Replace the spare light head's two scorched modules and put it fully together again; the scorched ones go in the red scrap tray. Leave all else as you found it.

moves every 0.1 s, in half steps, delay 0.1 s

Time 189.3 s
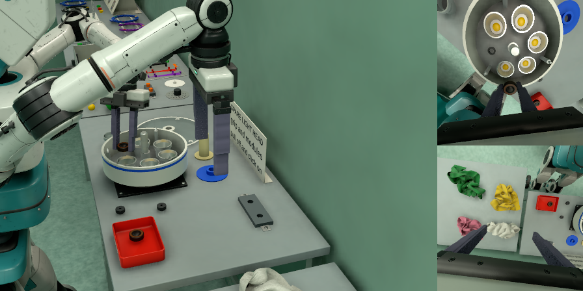C528 R492622463500600500473500596128e429589441 L429686580493597476596501474036e391615657

L525510399498504499500
L524514401498506499500
L524516401498506499500
L524516401498506499500
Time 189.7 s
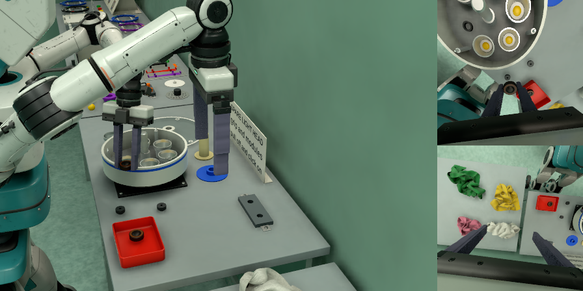C528 R492622463500600500473500596128e429589441 L434689557492597477595501470036e408614641

L525518399498506499500e556500412
L525520402498504499500
L524524404498504499500
L524528404498506499500
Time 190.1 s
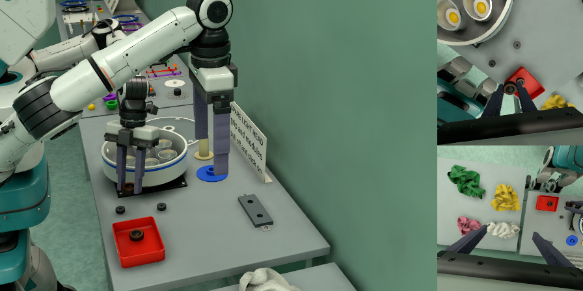C528 R492622463500600500473500596128e429589441 L439693535491597477594501466036e419616620

L524530406498506499500
L522534412500504497500
L518538427500504497500
L516538446498504499500
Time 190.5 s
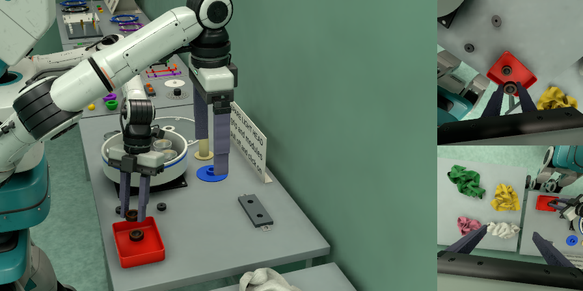C528 R492622463500600500473500596128e429589441 L443701516490597478592500462036e425621600

L511532470498504499500
L504522488
L501512498
hold
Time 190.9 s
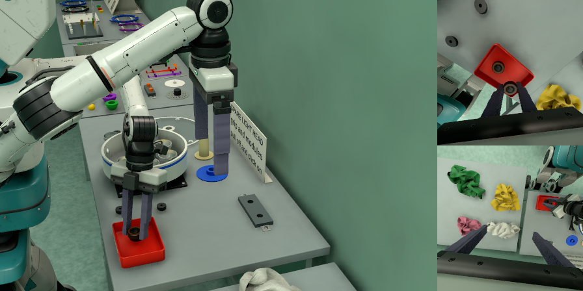C528 R492622463500600500473500596128e429589441 L445706511490597477592500460036e425625596

hold
hold
L507502503502492501500
L516508505502484501500
L513522503500486500500
